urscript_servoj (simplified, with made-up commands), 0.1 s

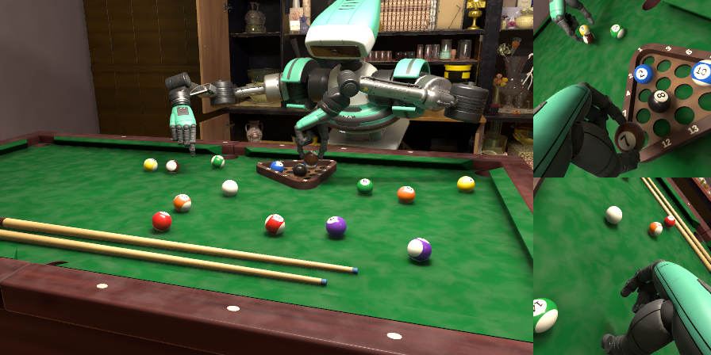R joints 97 66 -56 89 99 -72 -26, 649 -316 74, -4 2 -100, 71 71 -1, 36, tips 15 12 125, 15 82 125, 6 43 74, -10 40 66, -22 39 59. L joints 115 45 -77 101 106 -68 -28, 579 57 89, 0 1 -100, -14 99 1, 23, tips 15 -20 124, 15 -71 126, 6 -45 63, -10 -43 56, -22 -42 51. Torso joints 21. Base. Camera 1673 615 396, -80 -52 -29, -54 84 -2
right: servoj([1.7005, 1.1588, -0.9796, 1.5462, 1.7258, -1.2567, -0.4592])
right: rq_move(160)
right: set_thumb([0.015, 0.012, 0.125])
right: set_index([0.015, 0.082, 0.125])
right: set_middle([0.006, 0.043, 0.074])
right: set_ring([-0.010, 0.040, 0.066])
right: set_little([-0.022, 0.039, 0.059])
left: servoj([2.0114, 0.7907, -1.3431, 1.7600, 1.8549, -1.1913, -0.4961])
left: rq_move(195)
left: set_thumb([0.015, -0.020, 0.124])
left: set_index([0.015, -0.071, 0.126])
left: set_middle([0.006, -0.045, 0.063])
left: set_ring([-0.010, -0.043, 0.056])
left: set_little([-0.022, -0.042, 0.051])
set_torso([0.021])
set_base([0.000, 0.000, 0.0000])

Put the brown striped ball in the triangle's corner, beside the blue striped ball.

right: servoj([1.7168, 1.1400, -0.9836, 1.4337, 1.6733, -1.2310, -0.4651])
right: set_middle([0.006, 0.044, 0.074])
right: set_ring([-0.010, 0.040, 0.065])
right: set_little([-0.021, 0.039, 0.059])
left: servoj([2.0140, 0.6768, -1.3549, 1.7035, 1.8591, -1.1850, -0.5222])
left: rq_move(236)
left: set_thumb([0.017, -0.036, 0.121])
left: set_index([0.017, -0.056, 0.122])
left: set_middle([0.007, -0.045, 0.063])
left: set_little([-0.021, -0.041, 0.052])
